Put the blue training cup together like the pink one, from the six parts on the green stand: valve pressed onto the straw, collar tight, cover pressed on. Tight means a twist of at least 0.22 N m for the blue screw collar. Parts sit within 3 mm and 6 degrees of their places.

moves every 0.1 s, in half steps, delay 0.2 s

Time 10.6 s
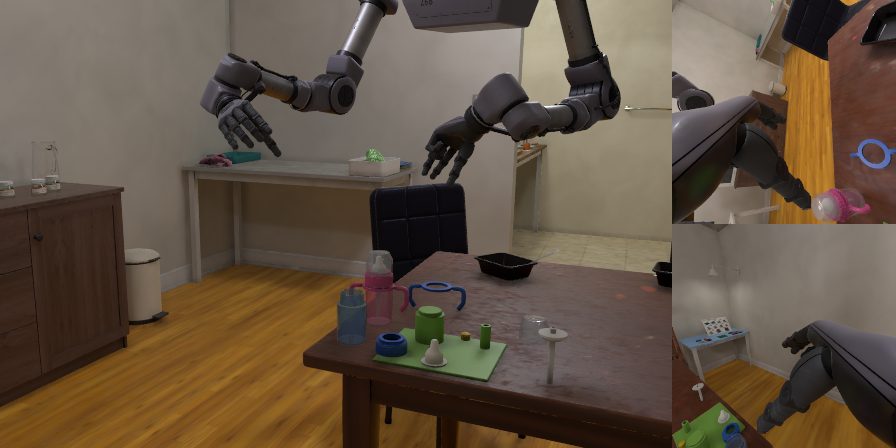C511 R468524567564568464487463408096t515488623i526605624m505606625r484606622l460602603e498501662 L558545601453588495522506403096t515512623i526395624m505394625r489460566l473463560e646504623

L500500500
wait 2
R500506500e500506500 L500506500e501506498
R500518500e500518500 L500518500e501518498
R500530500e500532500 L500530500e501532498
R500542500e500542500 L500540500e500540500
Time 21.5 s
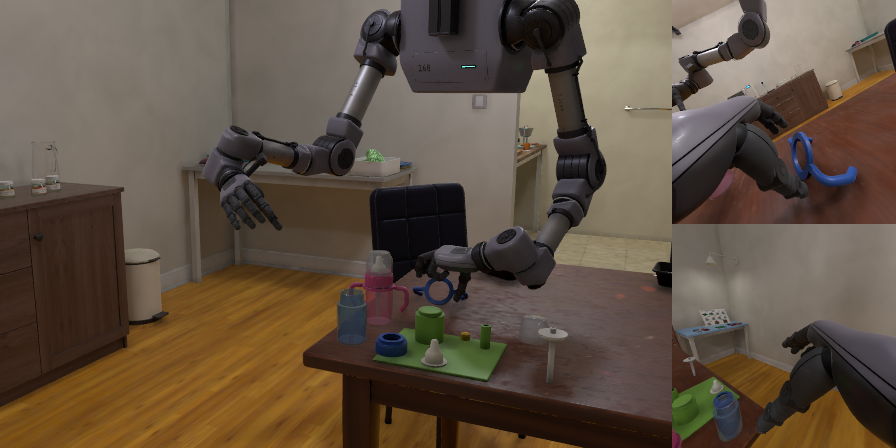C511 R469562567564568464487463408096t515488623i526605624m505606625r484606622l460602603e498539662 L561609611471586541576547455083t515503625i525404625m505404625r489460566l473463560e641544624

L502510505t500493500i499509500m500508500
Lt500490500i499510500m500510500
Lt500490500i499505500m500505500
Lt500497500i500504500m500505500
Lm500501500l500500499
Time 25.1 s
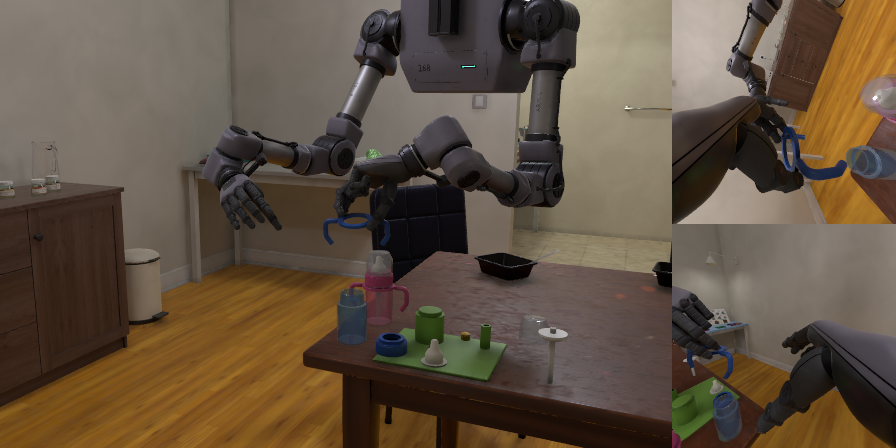C511 R468562567564568464487463408096t515488623i526605624m505606625r484606622l460602603e498539662 L509564554451579463575515435058t515492624i524415626m505423625r488457556l472459551e610549601

L503590504485498504500t500486499i499510499m500503499l500501501
L503568504490498502500t500481499i499513499m500506499r500499499
L504538502t501482499m500505499r500499498l500500498
Lt502486499i499511499m500501499l500499498
L502502501t502491500i499510499m500498500r500499498
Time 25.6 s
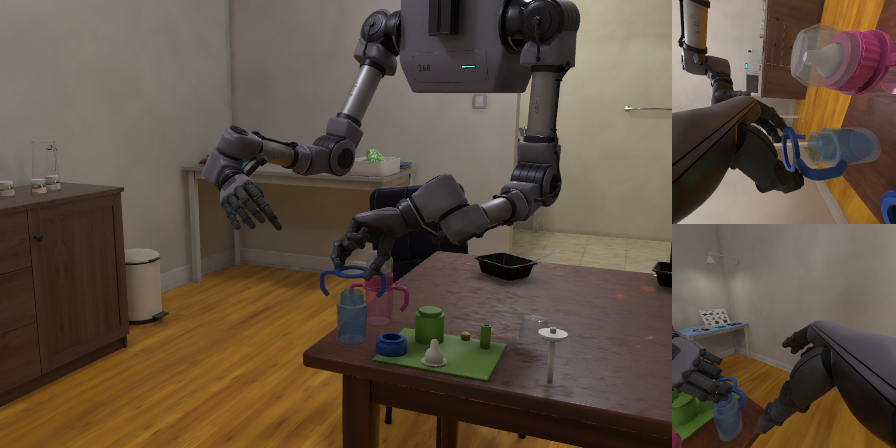C511 R468562567564568464487463408096t515488623i526605624m505606625r484606622l460602603e498539662 L509586554450571451576509435055t514491624i524415625m505426624r488458558l473461553e611549609

Lt502494500i499509500m500496501
Lt502496500i499509500m500496501r500500501l500500501
Lt501496500i499508500r500501502l500501502
Lt500494500r500501503
Lt500488499i499510499m500502499r500501502
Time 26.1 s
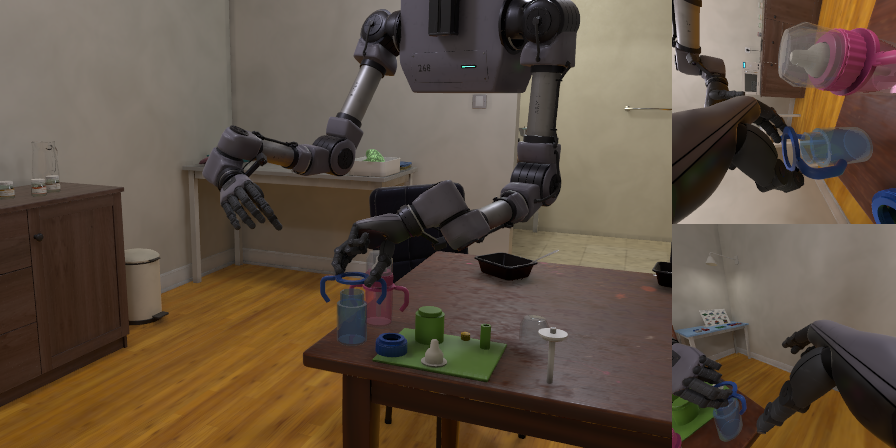C511 R468562567564568464487463408096t515488623i526605624m505606625r484606622l460602603e498539662 L509587554450571451576509435058t516492624i524416626m505423625r488457557l472460552e612549609

Lt501482499i499513499m500505499
Lt502480499i499514499m500506499r500500498l500499499
Lt502484499i499513499m500503500l500499498
Lt502489499i499511499m500499500r500499498
L498500499t502493500i499510500m500496501r500499499
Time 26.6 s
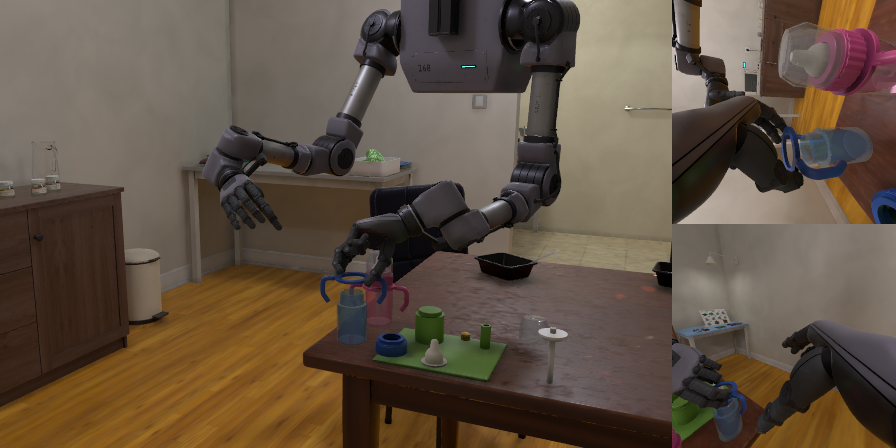C511 R468562567564568464487463408096t515488623i526605624m505606625r484606622l460602603e498539662 L509587554450571451576509435054t515490625i524415626m505427624r488458558l472460553e612549609

Lt501495500i499509500m500495501
Lt501496500i499508500r500500501l500501501
Lr500501502l500501502
Lt501490500i499510499m500501500
Lt501483499i499512499m500504499
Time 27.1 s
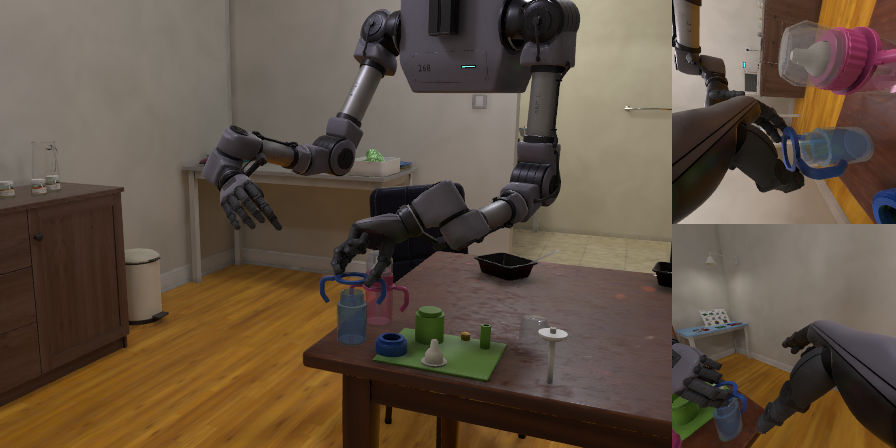C511 R468562567564568464487463408096t515488623i526605624m505606625r484606622l460602603e498539662 L509587554450571451576509435059t516493624i524416626m505422625r488458558l472461553e611549609

L500504500503500504500t501480498i499514498m500506498r500500499l500499499
L503514499508500511500m500504499r500499498
L504522497511502514500t502486499i499512499m500500501l500499498
L504522497511500514500t502491500i499511499m500497501
L502518496508500511500t502494500i499510500m500496501
L502516501t501496500i499509500m500496500l500500501
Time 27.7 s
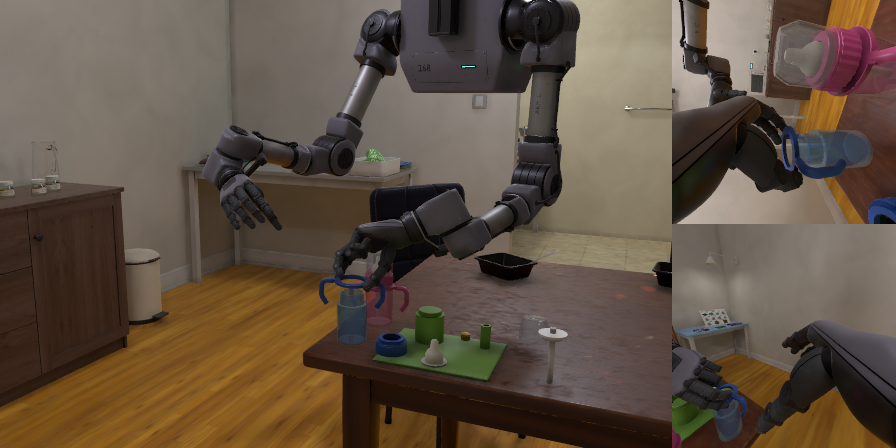C511 R469562567564568464487463408096t515488623i526605624m505606625r484606622l460602603e498539662 L509590554444570455574518435054t515490624i524415625m505427624r488457557l472460551e612549608

L500512500t501496500i499508500m500497500r500501502l500501502
L496508503i499507500m500498500r500501503l500501503
L496506503498498499500t501491500i499509499m500501500r500501503l500501502
L496510503496498496500t501485499i499511499m500503499r500500501
L499516502493500492500t501480498i499513499m500506499r500500499l500500499
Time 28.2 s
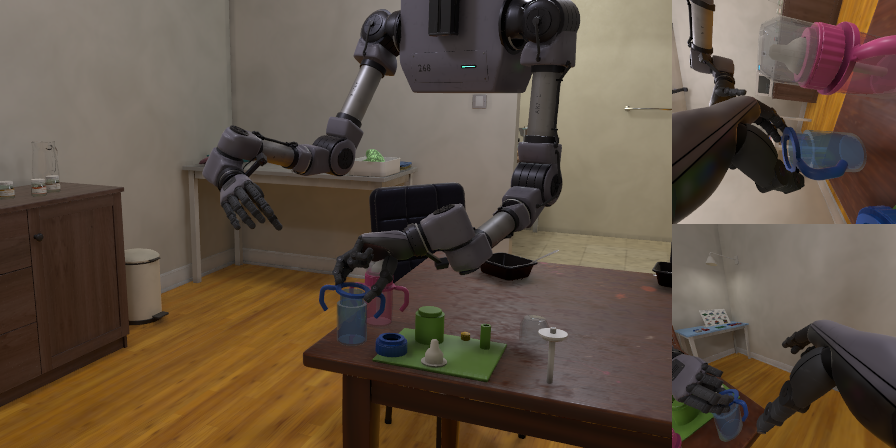C511 R468562567564568464487463408096t515488623i526605624m505606625r484606622l460602603e498539662 L509593554442569457574522436059t515493624i524416626m505422625r488458559l472461553e611549608

L499518502489500486500m500504499r500499498l500499498
L499518502489500486500t502486499i499511499m500501500r500499497
L499516502492500489500t502491500i499510499m500497501l500499498
L500514500t502494500i499509499m500497501
Lt501495501i499508500r500500501l500501500
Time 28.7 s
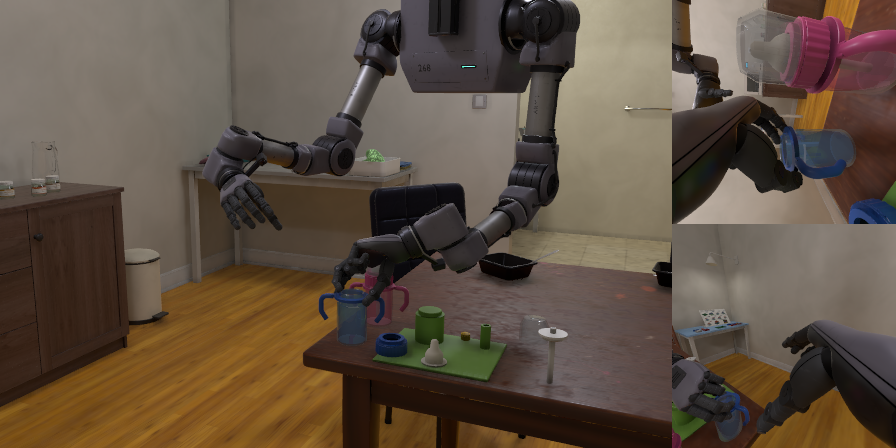C511 R468562567564568464487463408096t515488623i526605624m505606625r484606622l460602603e498539662 L509598554449571451576509435056t515491624i524415625m505425624r488457557l472460552e610549609

L500500500t501496500m500497500r500501502l500501502
Li499507500r500501503l500501503
Lt501490499i499509499m500501500r500501503
L500500500500498500500t500495500i500504500m500501500r500500501l500501500
L500500500500494500500t500500501i500499500r500499498l500500498
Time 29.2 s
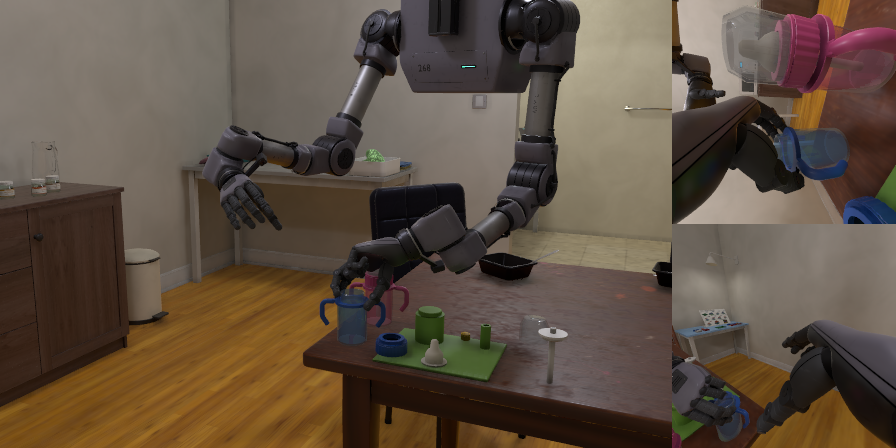C511 R468562567564568464487463408096t515488623i526605624m505606625r484606622l460602603e498539662 L509599554450571451576509435059t515493624i524416626m505421625r488458559l473461554e610549609

L499500502500494500500t500501500m500499500
Lt500501500i500499500
Lt500501500i500499500m500498500
Lt500501500i500499500m500498500
Lt500504500i500495500m500494500r500500501
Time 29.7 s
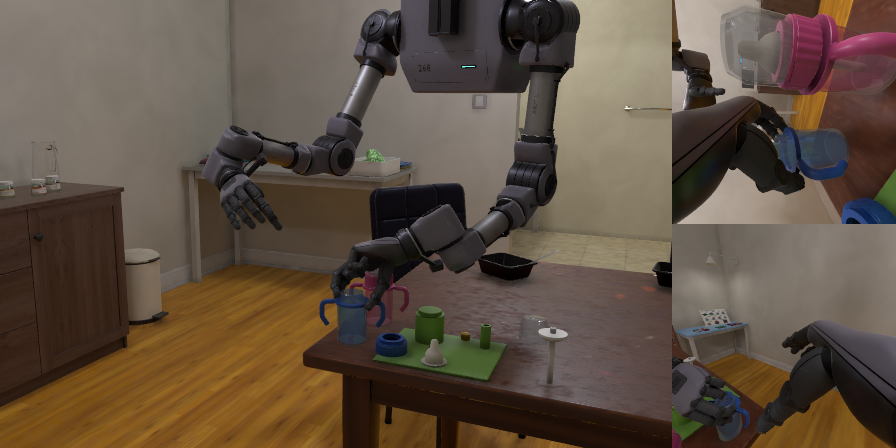C511 R468562567564568464487463408096t515488623i526605624m505606625r484606622l460602603e498539662 L509599554451571449578509438061t515494624i524414625m505422625r488457557l472461552e610549611

Lt500507500i501492500m500488501r500502504l500501504
Lt500507500m500486501r500501505l500501505
Lt500503500r500501505l500501505
Lr500501505l500501504
L500486500
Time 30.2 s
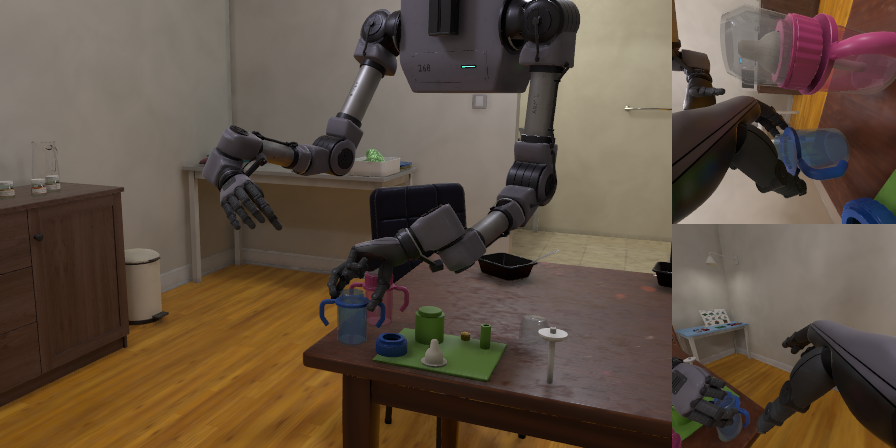C511 R468562567564568464487463408096t515488623i526605624m505606625r484606622l460602603e498539662 L509599554451571449578509438079t515502625i525407626m505408626r488459561l473462556e610549611

L501464498
L510440494503500499500
L522420487504500496500
L544428475505498494500t500497500i500503500m500503500
L566450461507498495500t500494500i500505500m500507500
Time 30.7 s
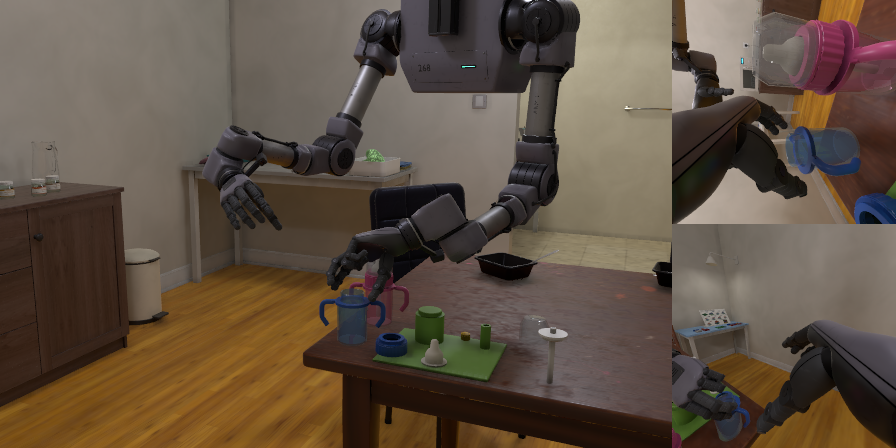C511 R468562567564568464487463408096t515488623i526605624m505606625r484606622l460602603e498539662 L510589554452572450578509438080t515501625i525406625m505406626r489460566l473463559e613549609

L584476452506500496500t500491500m500505500
L588496448506500496500t500496500i500505500m500505500
L588508448504500496500t500496500i500505500m500505500
L592512445504500496500t500499500i500501500m500501500
L594512446504500496500t500492500i500503500m500503499r500500499l500500499
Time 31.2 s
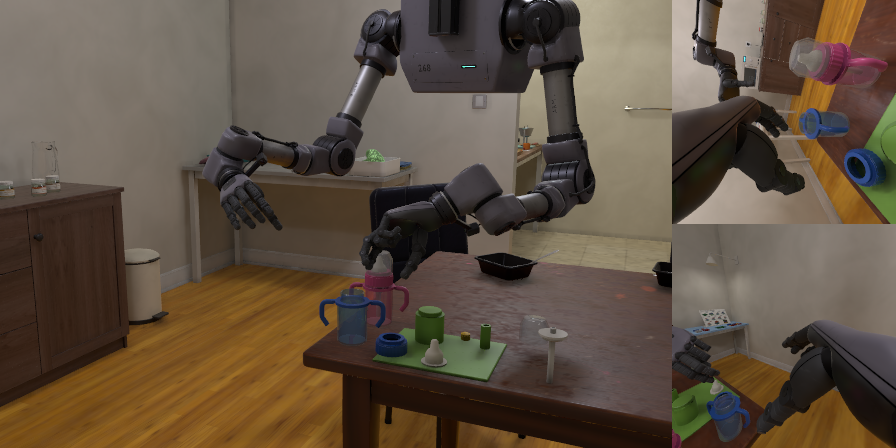C511 R468562567564568464487463408096t515488623i526605624m505606625r484606622l460602603e498539662 L529581543455576453579509439066t515494625i524412625m505412626r489460566l473463559e632546595

L591512447504498497500t500499500i500502500m500501500r500500501l500500501
L588512448502498496500t500498500m500502500r500500501
L590514449503498495500t500502500r500500501l500500501
L591512447504500496500
L590512449504500496500
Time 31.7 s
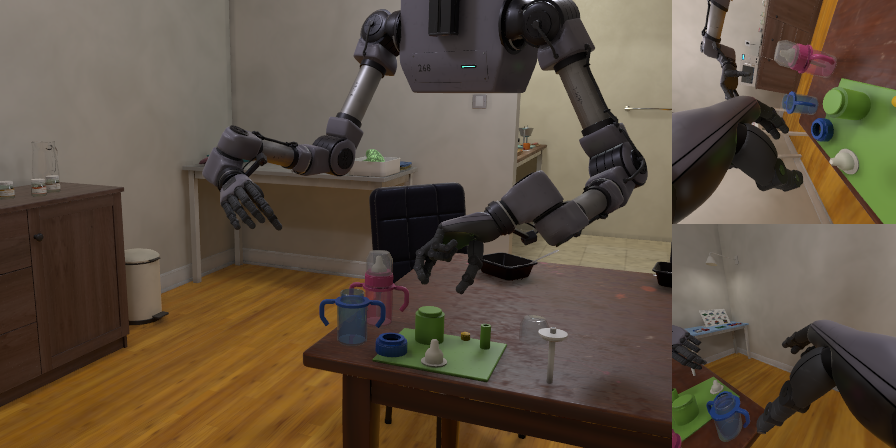C511 R468562567564568464487463408096t515488623i526605624m505606625r484606622l460602603e498539662 L554584529458579456579508439059t515490625i524416625m505416625r489460566l473463560e652536583

L587512450504498496500
L590514449
L586512449502498496500
L582510451503500495500
L569508460503500495500
